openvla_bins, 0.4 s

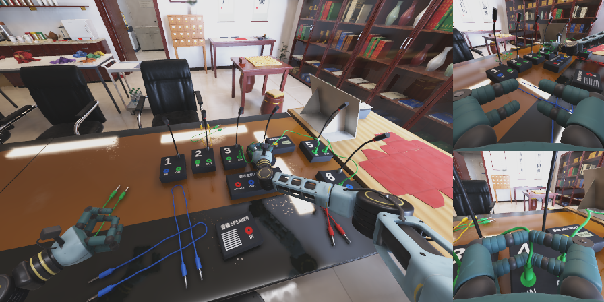R 162 -28 749, 4 -61 79, 100 2 -4, 0, tips 19 -6 108, 19 7 108, -19 5 108, -19 -6 108. L -305 185 434, 59 -42 69, 80 42 -43, 24, tips 19 20 109, 19 -20 109, -19 -20 109, -19 20 109. Base. Head 0 44. Camera 597, 0 -73 -69

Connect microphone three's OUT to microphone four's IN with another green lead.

128 129 129 128 128 128 0 128 128 128 128 127 128 128 127 127 128 129 127 128 128 128 128 128 128 56 128 128 128 128 128 128 128 128 128 128 128 128 128 128 128 128 128
